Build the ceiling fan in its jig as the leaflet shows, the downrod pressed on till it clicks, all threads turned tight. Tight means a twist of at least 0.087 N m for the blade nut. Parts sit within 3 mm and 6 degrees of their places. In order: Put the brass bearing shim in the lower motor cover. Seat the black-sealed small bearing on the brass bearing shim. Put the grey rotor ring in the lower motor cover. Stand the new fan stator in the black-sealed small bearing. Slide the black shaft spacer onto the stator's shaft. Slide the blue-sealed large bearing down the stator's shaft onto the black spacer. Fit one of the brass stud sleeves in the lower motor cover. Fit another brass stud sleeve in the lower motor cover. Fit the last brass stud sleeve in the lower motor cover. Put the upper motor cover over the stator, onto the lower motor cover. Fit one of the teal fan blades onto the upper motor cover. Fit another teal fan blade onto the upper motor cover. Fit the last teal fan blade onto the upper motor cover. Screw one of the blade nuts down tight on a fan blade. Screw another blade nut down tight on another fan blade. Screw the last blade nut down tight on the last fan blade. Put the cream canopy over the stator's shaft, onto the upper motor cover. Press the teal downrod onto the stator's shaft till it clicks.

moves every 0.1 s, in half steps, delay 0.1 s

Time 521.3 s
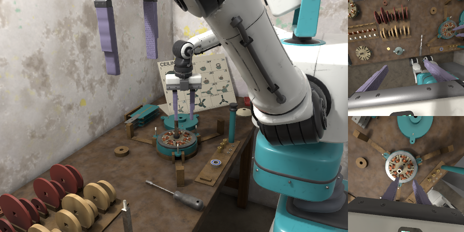C524 R512624501499600501600501503050e574539539 L480539397500600500546500589128e509497333

R578560427e503512505
R577560429
R575560430
R567560439
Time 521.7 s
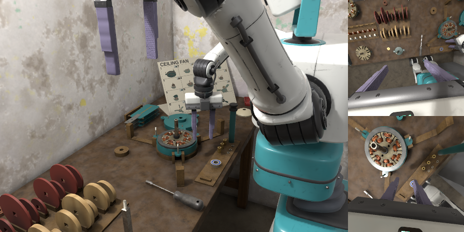C524 R529637485500600501600500504050e573543539 L480539397500600500546500589128e509497333

R552558452
R531546472
R513530487
R505514495
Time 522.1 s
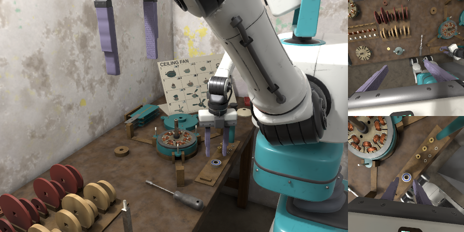C524 R537647478500600501600500504050e569549538 L480539397500600500546500589128e509497333

hold
hold
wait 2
R498500502
hold
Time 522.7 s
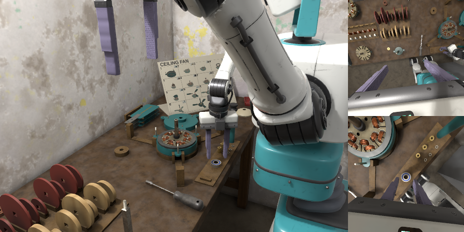C524 R537648478500600500600500504050e569550538 L480539397500600500546500589128e509497332

R500498502
hold
R500500500
hold
R500504502
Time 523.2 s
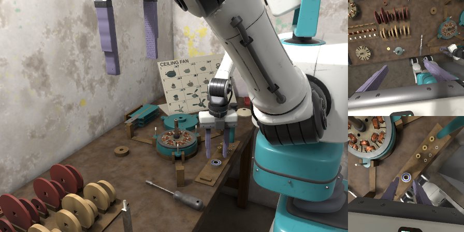C524 R537648478500600500600500503050e569550538 L480539397500600500546500589128e509497332

R499512504
R499522506
R499534506
R499536504
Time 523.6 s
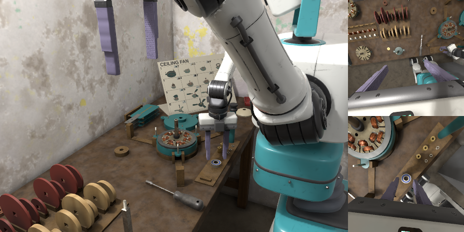C524 R536651479500600500600500503050e569553538 L480539397500600500546500589128e509497332

R500528502e494508499
R500516500
hold
R500502500
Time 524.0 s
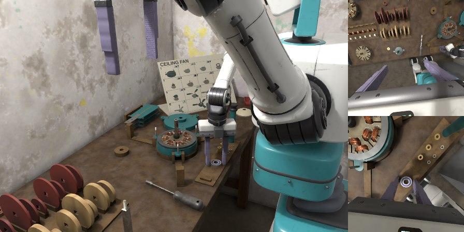C524 R536657479500600500600500503050e568554537 L480539397500600500546500589128e509497332

R500500500500498500478
hold
hold
hold
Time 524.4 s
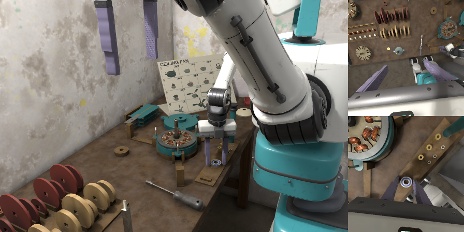C524 R536657479500600500600500504040e568554537 L480539397500600500546500589128e509497332

hold
hold
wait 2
R500488500
R500472500
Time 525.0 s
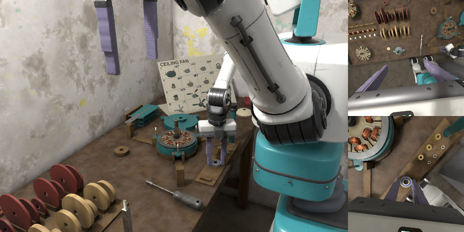C524 R536656479500600500600500504039e568554538 L480539397500600500546500589128e509497332

R498450502
R492432507
R480422518
R464420533
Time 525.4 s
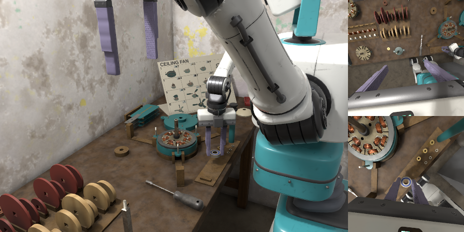C524 R534642481500600500600500504039e572546539 L480539397500600500546500589128e509497332

R449422546500502500500
R438426556
R431434563e507468495
R427442564
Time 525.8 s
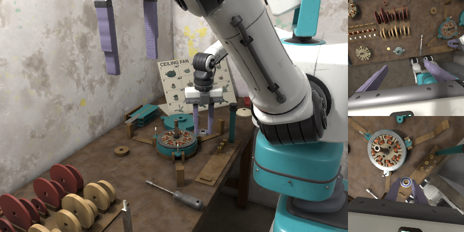C524 R519624495500600500600500504039e577538540 L480539397500600500546500589128e509497332

R422456567
R421470571
R433488561
R448504548
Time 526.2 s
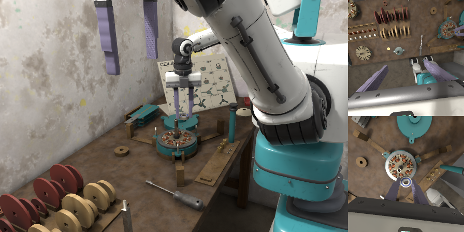C524 R505618507501600499600499504039e572538537 L480539397500600500546500589128e509497332

R467514530
R485516511
R497510503
hold
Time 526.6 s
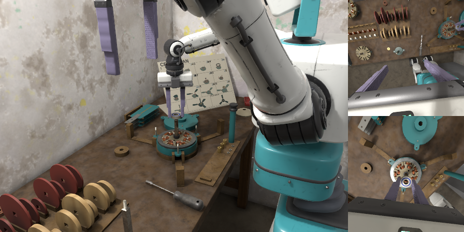C524 R500621511500600500600500504039e570540537 L480539397500600500546500589128e509497332

hold
R500500500
hold
R500506500
R500512500
R500514500
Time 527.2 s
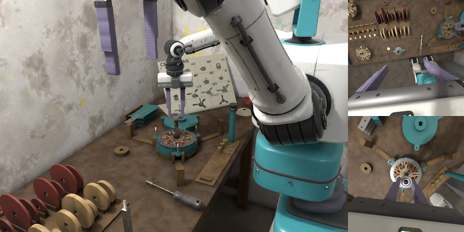C524 R500622511500600500600500504039e569540537 L480539397500600500546500589128e509497332

R500514500
R500508500
R500502500
hold
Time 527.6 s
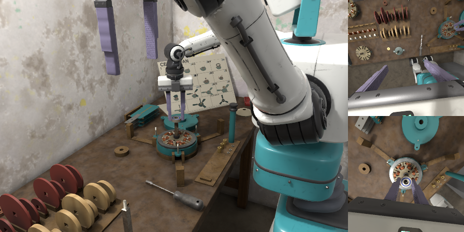C524 R500624512500600500600500504039e569541537 L480539397500600500546500589128e509497332

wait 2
R500510500
R500522500
R500544500e492512498
R500562502
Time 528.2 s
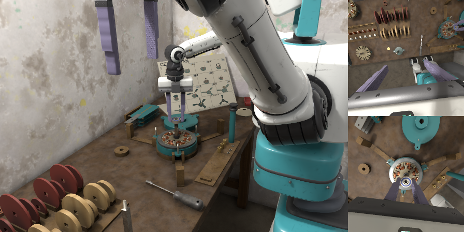C524 R500629512500600500600500504039e568543537 L480539397500600500546500589128e509497332

R500556500
R504562499
R500546500
R498518502
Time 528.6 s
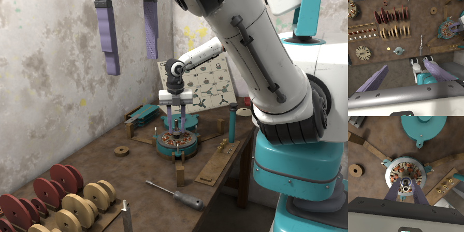C524 R500640512500600500600500504039e567548536 L480539397500600500546500589128e509497332

R500504500
hold
hold
R500500500
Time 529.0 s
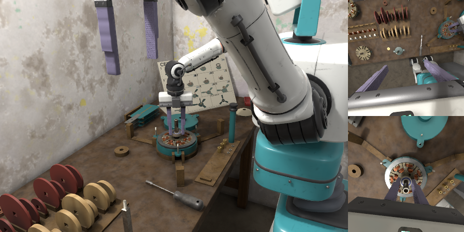C524 R500640512500600500600500504039e567548536 L480539397500600500546500589128e509497332

hold
hold
hold
R500502500500500500511
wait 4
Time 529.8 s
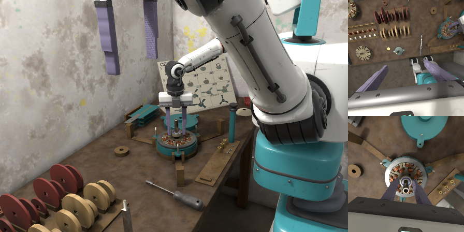C524 R500640512500600500600500504050e567548536 L480539397500600500546500589128e509497332

hold
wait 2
R500490500
R500480500
R500476500
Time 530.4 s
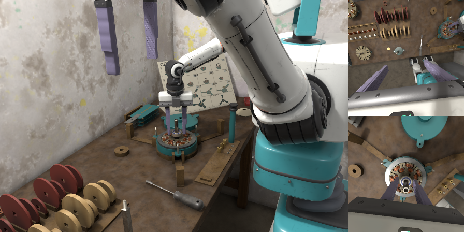C524 R500638512500600500600500504050e567547537 L480539397500600500546500589128e509497332

R500478500
R500486500
hold
hold
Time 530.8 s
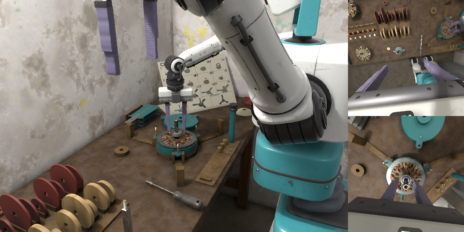C524 R500635512500600500600500504050e568546537 L480539397500600500546500589128e509497332

R500500498500500500472
hold
hold
hold
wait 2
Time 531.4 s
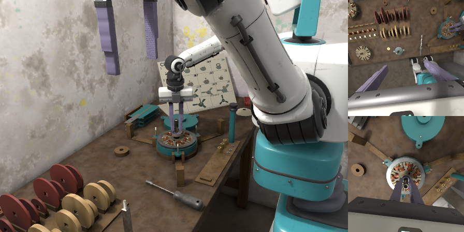C524 R500635511500600500600500504022e568546537 L480539397500600500546500589128e509497332

R500502500
R500506500
R500510502
R500516502
R500520500
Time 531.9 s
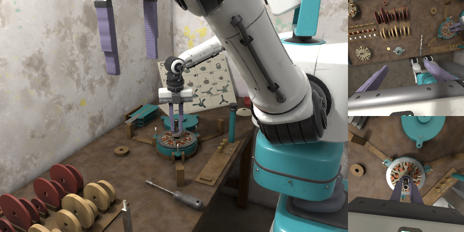C524 R500637512500600500600500504022e567547537 L480539397500600500546500589128e509497332

R500522500
R500524500
R500530500
R500532500
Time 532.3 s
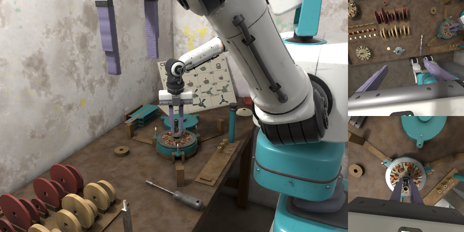C524 R500639511499600501600501504022e567548536 L481539397500600500546500589128e509497332

hold
hold
R502524500
R502516500
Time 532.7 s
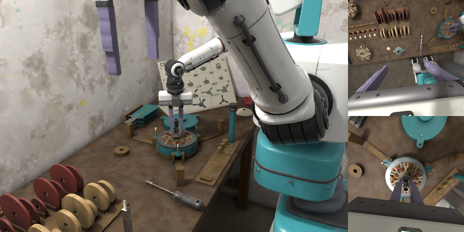C524 R500639511500600501600500504022e567548536 L481539397500600500546500589128e509497332

R500510500
R500506500
R500504500
hold
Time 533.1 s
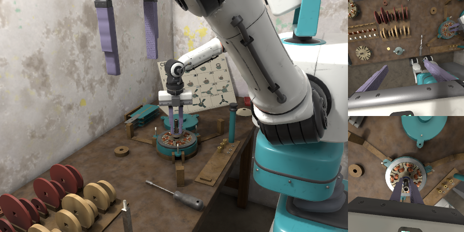C524 R500639511500600500600500504022e567548536 L480539397500600500546500589128e509497332

hold
R500492500
R500476500
R500450500
R500428500
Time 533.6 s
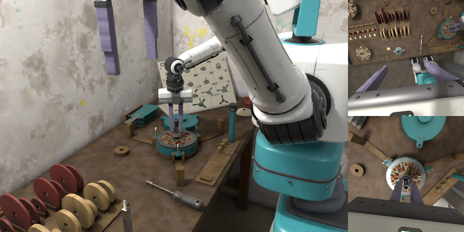C524 R500633511500600500600500504022e568545537 L480539397500600500546500589128e509497332

R502416500e511456498
R504416499
R520440494
R539470490500500500503
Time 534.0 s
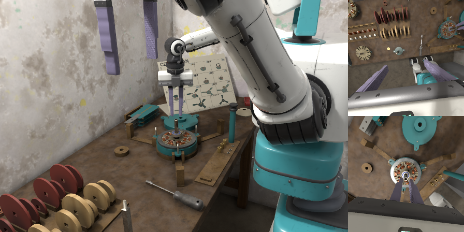C524 R502616511500600500600500504022e572537537 L480539397500600500546500589128e509497332

R563510485
R582542479
R593560476
R596564474
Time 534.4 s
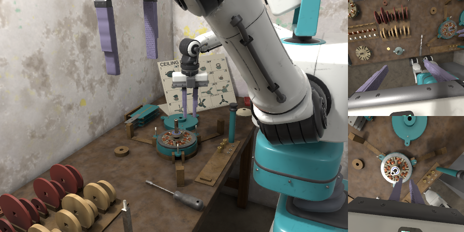C524 R519623506499600501600501504025e583540543 L480539397500600500546500589128e509497332

R596566474e551522518
R592566475
R579562478
R561560483
